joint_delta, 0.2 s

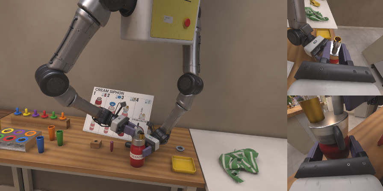R joints -25 -10 -7 46 80 -75 23, -15 80 82, -9 99 -9, 100 9 0, 73. L joints 13 35 -91 88 108 -65 -124, 13 97 177, -84 -49 -22, -50 87 0, 25. Torso joints 731. Base. Camera -625 607 606, 72 -63 -29, -64 -77 7

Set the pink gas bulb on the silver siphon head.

R500500500500500500500487 L501500501500501498501500
